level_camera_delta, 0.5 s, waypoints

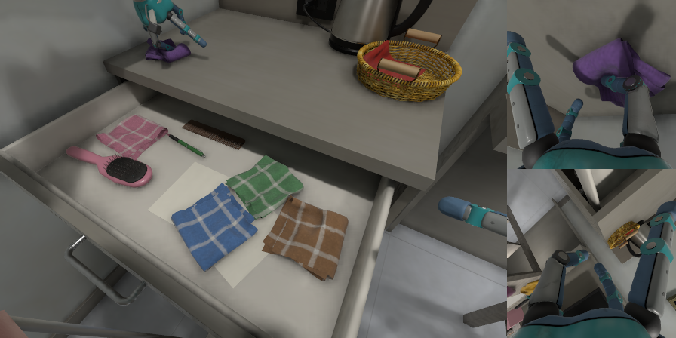R 251 171 83, 24 61 75, 18 -79 58, 16, tips 0 -15 123, 96 0 109, 0 15 123, -96 0 108. L -199 245 660, 24 88 40, -46 47 -75, 42, tips 0 28 123, 96 0 109, 0 -28 123, -96 0 109. Base. Head 31 49. Camera 408, 0 75 66, 100 0 0

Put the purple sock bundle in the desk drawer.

R500500500500500500499t500500500i501500499m500500499r500500500 L479502467499500500504t500504501i500500500m500499500r500500500 B500500500 E499499
